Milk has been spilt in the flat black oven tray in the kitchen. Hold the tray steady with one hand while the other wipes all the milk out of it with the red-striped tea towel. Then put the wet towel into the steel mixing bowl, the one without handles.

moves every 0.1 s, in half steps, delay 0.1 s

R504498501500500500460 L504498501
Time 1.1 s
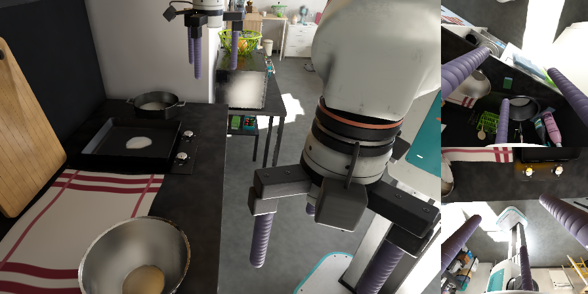C534 R492559417500600500433500574116e590479407 L527574298500600500567500426116e626504308

R496512511500510502460e485506483
R485534528497524506460e469516460
R477548536495534507500e457524445
R472552540495536507460e451528444
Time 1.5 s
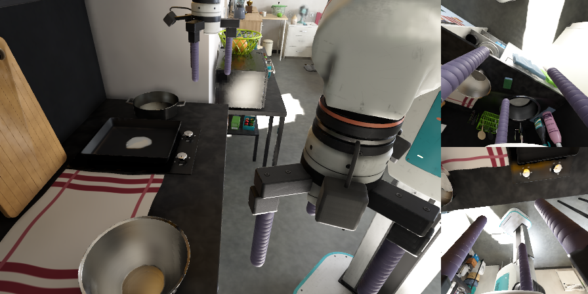C534 R490564421498600498442500582083e587481403 L528574298500600500567500426116e626504308

R474550542497536508460e450526460
R476550542496536509465e456518484
R476550542496536509500e458514498
R476550542497536508500e455516504
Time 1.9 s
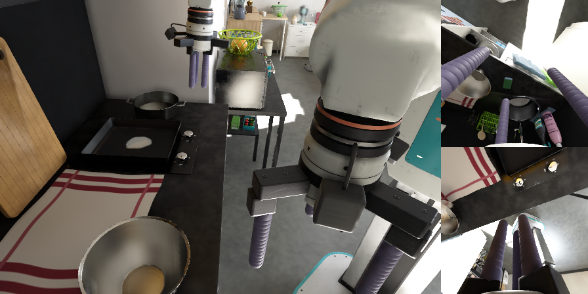C534 R483576430492600496467501595024e578485395 L527575298500600500567500426116e626504308

R474550542497536508500e454518506
R474550540496536509500e454518506
R474550540496536509500e454520506
R476548540495536507500e451522509
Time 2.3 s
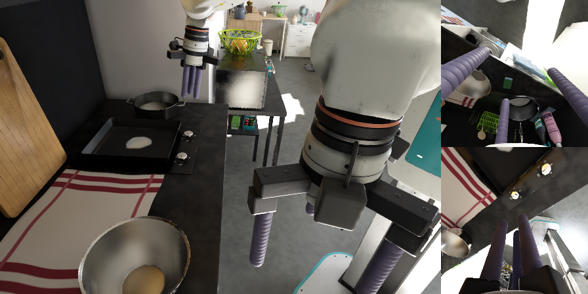C534 R476589440485599496498504600024e566489397 L527575298500600500567500426116e626504308

R476548542495534507500e453524512
R474548544496534509500
R474550542496536509500
R476550540497536508500
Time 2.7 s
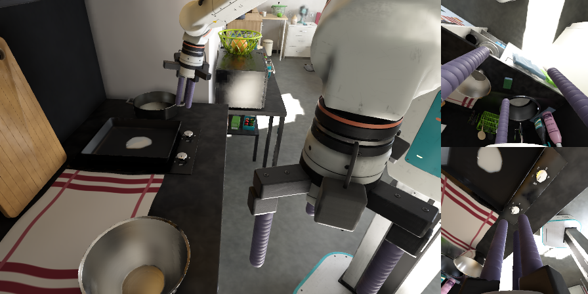C534 R470601450478598497525508597024e556494401 L527574298500600500567500426116e626504308

R477548538497536508500
R477546534496536509500
R480554531497530508500
R480564529497522506500
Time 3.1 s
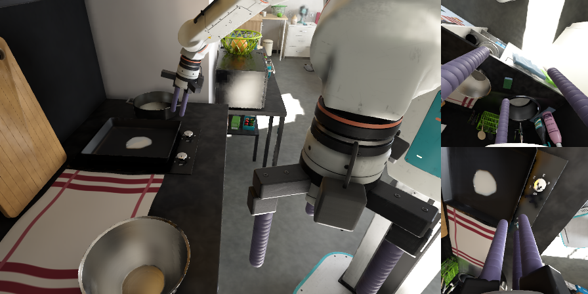C534 R464613458473596501549513586024e547500405 L528574298500600500567500426116e626504308

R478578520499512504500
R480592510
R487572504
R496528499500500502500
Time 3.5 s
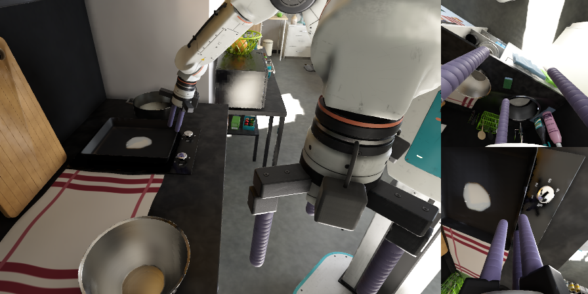C534 R460630461473596502553514584024e539506410 L527574298500600500567500426116e626504308

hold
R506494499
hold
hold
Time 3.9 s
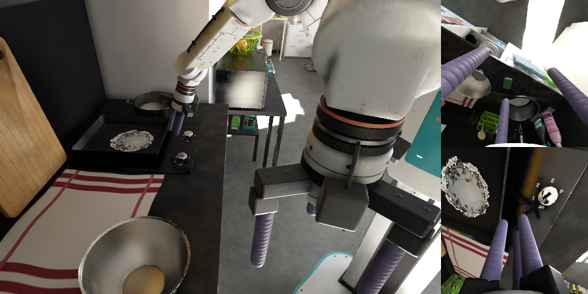C534 R460631461472596502553514583024e538508412 L528574298500600500567500426116e626504308

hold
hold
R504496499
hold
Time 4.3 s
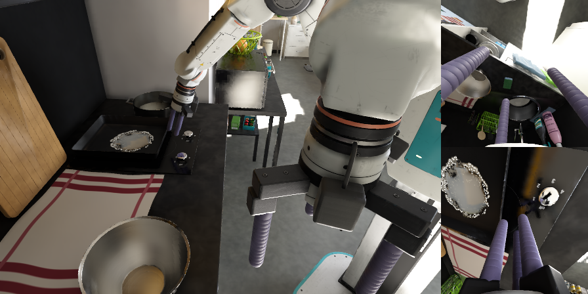C534 R459632461472596502553514583024e537508412 L527575298500600500567500426116e626504308

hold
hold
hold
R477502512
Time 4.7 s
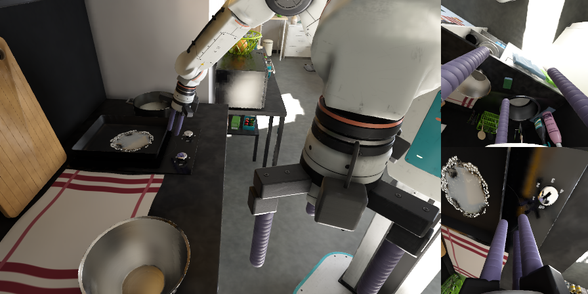C534 R459631461472596502553514583024e538508412 L527574298500600500567500426116e626504308

R455506522500498500500
R449512525
R451516522e463546513
R469526513
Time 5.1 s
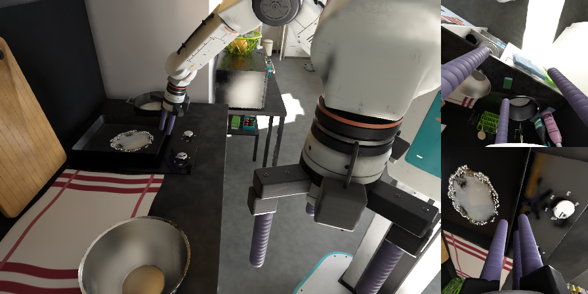C534 R450634465472596501553514584024e532513416 L527575298500600500567500426116e626504308

R487534504
R494534499
R496528501
R500524500
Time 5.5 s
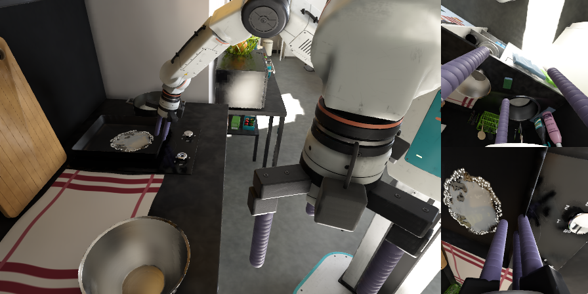C534 R446642467472596501552514584024e527521418 L528574298500600500567500426116e626504308

R500518500
R500508500
R500508500
hold
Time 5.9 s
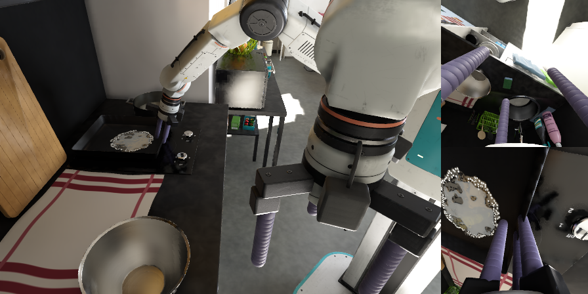C534 R446644467472596502552514584024e526523419 L528574298500600500567500426116e626504308

hold
R504506501500500500476
R506504503
hold
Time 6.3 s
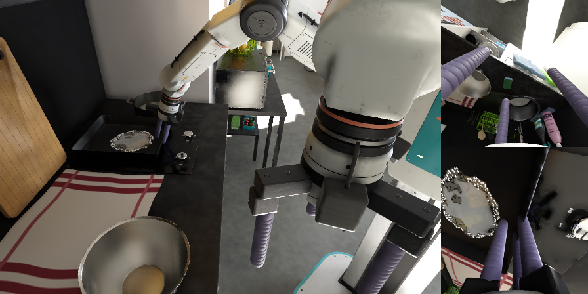C534 R446644467473596501553514584024e526523419 L528575298500600500567500426116e626504308

hold
R502500500
hold
hold
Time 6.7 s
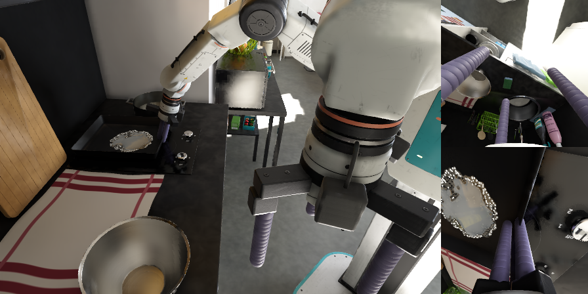C534 R446644467472596501552514584009e526522419 L528574298500600500567500426116e626504308

hold
R502494500499500504500
R502486500
R502470500
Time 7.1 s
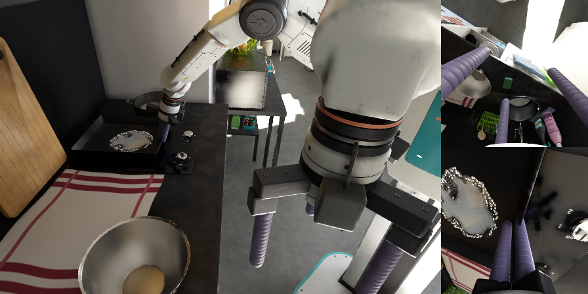C534 R446644467472596501552514584009e526522419 L527575298500600500567500426116e626504308

R502456498e510484488
R500448498501500508500e513480486
R502446498e514480490
R502454500e511486496
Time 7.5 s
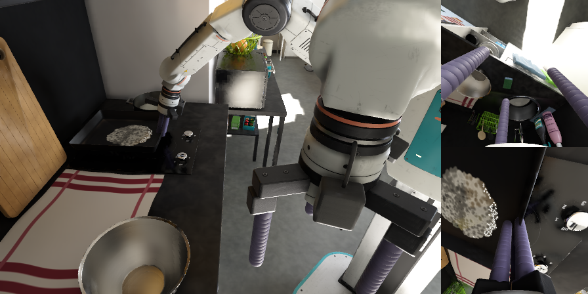C534 R446635467472596501552514584009e529518417 L528574298500600500567500426116e626504307

R502470500e506492499
R500484502e502496502
Re500500502
R502494498501500506500
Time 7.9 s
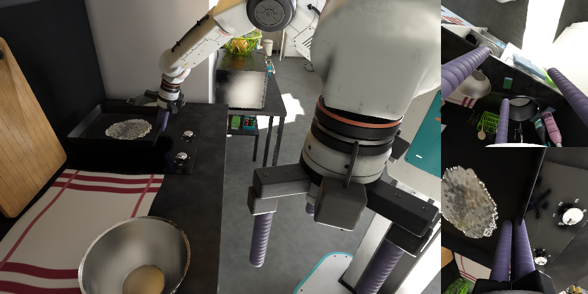C534 R446632467472596501552514584009e530516416 L527574298500600500567500426116e626504308

hold
R502490498501500508500
hold
hold
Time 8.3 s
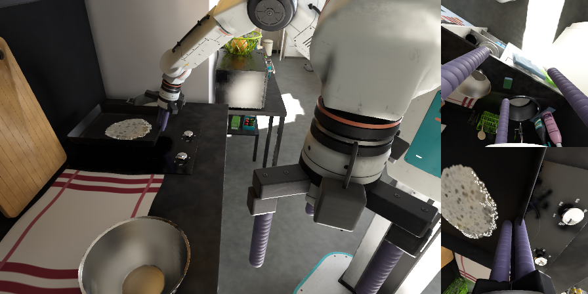C534 R446632467471596502552515584009e531516416 L527574298500600500567500426116e626504308

hold
hold
hold
R502490498
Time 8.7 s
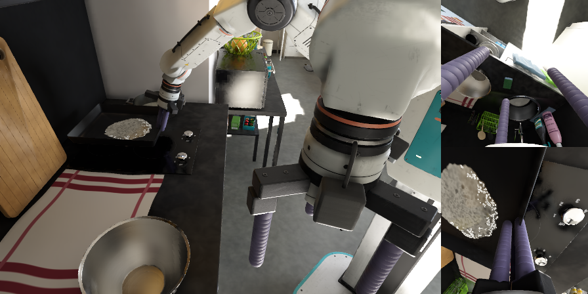C534 R446632467471596501552515584009e531516416 L527575298500600500567500426116e626504308

hold
hold
R502492500
hold
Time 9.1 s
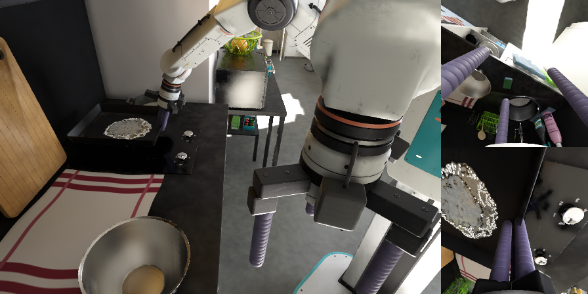C534 R446632467471596501552515584009e531516416 L527574298500600500567500426116e626504308

R504494501501500506500 L504498499500500500460
R508496501501498508500 L504498499500500500460
R514496503501496508500 L506498499500500500460
R522494504501494506500 L506498501500500502460
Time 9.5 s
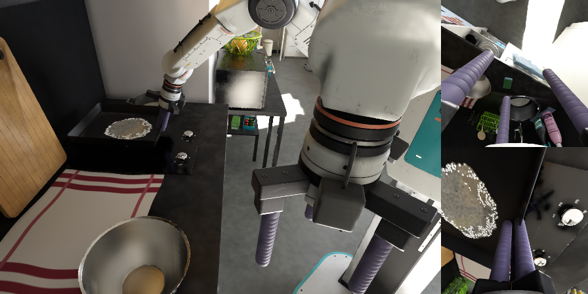C534 R447632467469595501551515585009e531515416 L527575298501600500567500426086e626504308

R527492507501490506500 L506498501500500502461
R533492508499486504500
R539494511499484504500
R545494512501482504500
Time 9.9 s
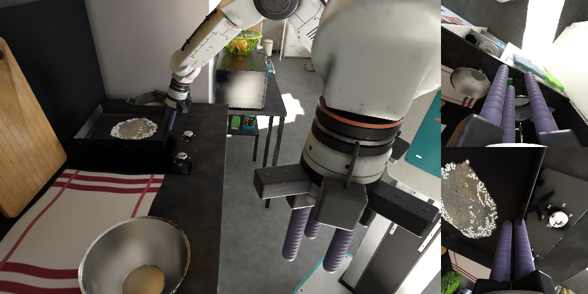C534 R454632469469595498541515590009e535510422 L528575298500600500567500426036e627504308

R550492513501478504500
R554492516499474504500
R556492516499472504500
R558492517501470504500
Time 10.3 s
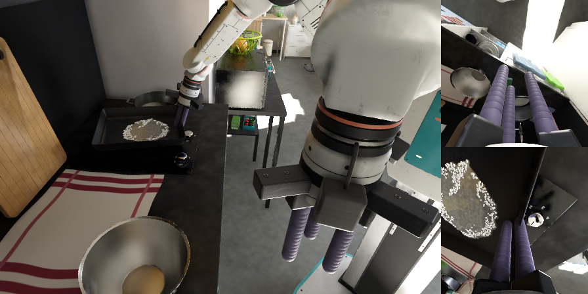C534 R464632472470595493525515596009e539505428 L527575298500600500567500426036e626504308

R558494515499468504500
R559494513500466502500e516490535
R559492511500466502500 L507506518504496499500
R558492507499468504500e511494516 L512522547512490500500
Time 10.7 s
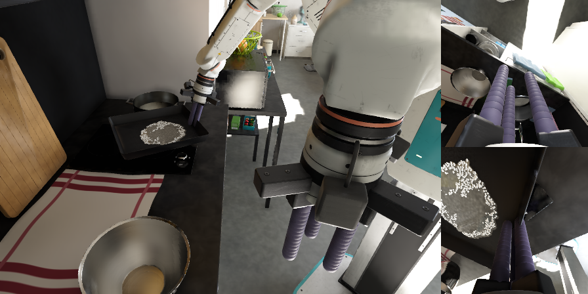C534 R477632475473595487499514599009e545501437 L528575298500600500567500426036e626504307

R558494503497468504500e505498507 L518530570516486499500
R557492500500466502500e502500502 L518530577516486499500
R554494496500466502500e500500500 L516532578518486499500
R552494493498466502500e498502498 L516532578518486499500
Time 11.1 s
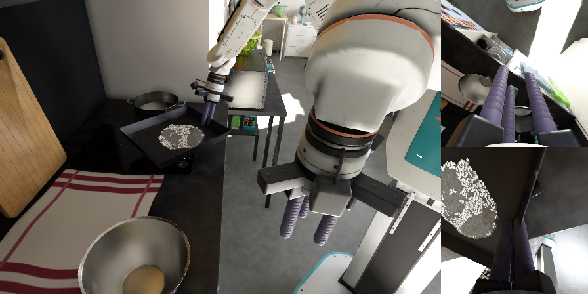C534 R490632476479596480470513594009e547499436 L531583316500599514575509435036e628502309

R549494489495466503500e500502502 L516532576518484499500
R545494486496466501500e504500509 L516532576518484499500
R540494483498466502500e505498507 L516532576518486499500
R538494483498468502500e497504495 L516530576518486499500
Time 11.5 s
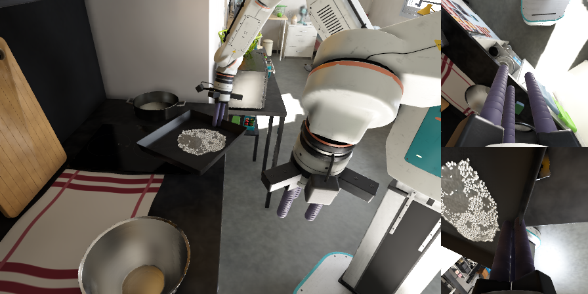C534 R498631473485596475448514584009e547498435 L533589330499597525582515445036e629501310

R534496480496470501500e493506495 L516530576518486499500
R531494477496470501500e498504500 L515532574518486499500
R531494475496474501500e505498505 L514532576518484499500
R529496475496478501500e506498509 L516530576518484499500
